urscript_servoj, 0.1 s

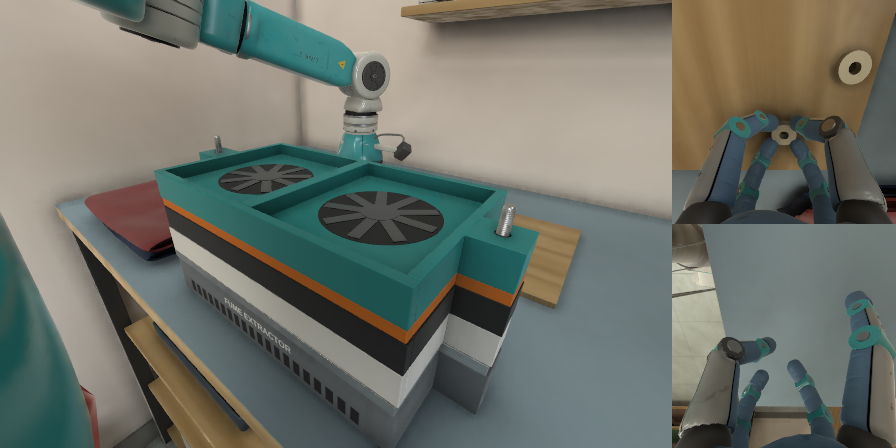R joints 86 44 -59 110 97 -101 121, 398 -115 229, 0 0 -100, 80 -61 0, 20, tips 0 -20 123, 75 0 122, 0 14 124, -32 0 123. L joints 67 61 -77 64 -87 73 -113, 546 441 21, 0 0 -100, -63 -78 0, 20, tips 0 16 124, 17 0 124, 0 -18 124, -17 0 124. Torso joints 426. Base. Head 47 27. Camera 139 67 248, 61 65 -45, 73 -68 0
servoj([1.5058, 0.7734, -1.0343, 1.9168, 1.6950, -1.7624, 2.1147]) # right
rq_move(214) # right
set_thumb([0.000, -0.020, 0.123]) # right
set_index([0.075, 0.000, 0.122]) # right
set_middle([0.000, 0.014, 0.124]) # right
set_ring([-0.032, 0.000, 0.123]) # right
servoj([1.1700, 1.0618, -1.3501, 1.1241, -1.5218, 1.2698, -1.9652]) # left
rq_move(214) # left
set_thumb([0.000, 0.016, 0.124]) # left
set_index([0.017, 0.000, 0.124]) # left
set_middle([0.000, -0.018, 0.124]) # left
set_ring([-0.017, 0.000, 0.124]) # left
set_torso([0.426])
set_base([0.000, 0.000, 0.0000])
set_head([0.8202, 0.4703])

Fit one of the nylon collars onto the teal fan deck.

servoj([1.5064, 0.7726, -1.0345, 1.9158, 1.6951, -1.7627, 2.1147]) # right
rq_move(213) # right
set_middle([0.000, 0.014, 0.123]) # right
servoj([1.1676, 1.0600, -1.3516, 1.1209, -1.5215, 1.2698, -1.9668]) # left
rq_move(216) # left
set_thumb([0.000, 0.014, 0.122]) # left
set_index([0.012, 0.000, 0.123]) # left
set_middle([0.000, -0.015, 0.122]) # left
set_ring([-0.014, 0.000, 0.122]) # left
set_base([0.000, 0.000, 0.0005])
set_head([0.8174, 0.4710])
